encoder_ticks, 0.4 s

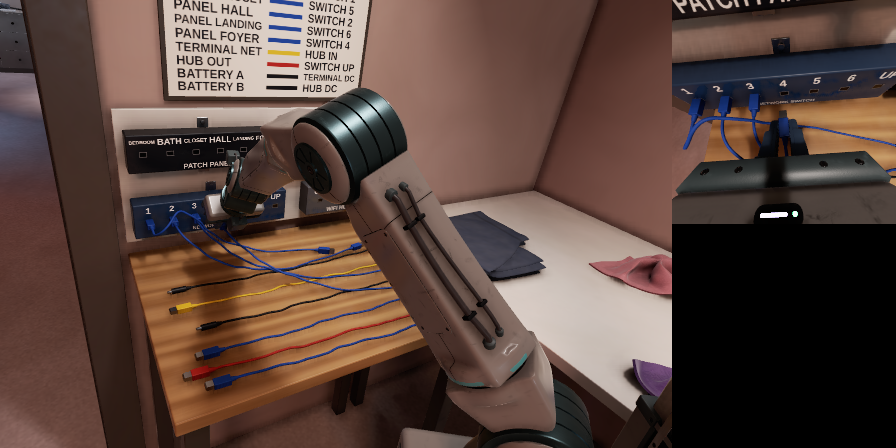R joints 17 39 -35 92 46 13 -23, 568 -488 107, 41 -57 -71, -81 -58 -1, 14. Torso joints 404. Base. Camera 300 335 555, 2 -89 -45, -99 -8 11
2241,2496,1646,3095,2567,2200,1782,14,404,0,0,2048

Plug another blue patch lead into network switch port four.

2236,2523,1627,3068,2570,2210,1809,0,404,0,0,2048
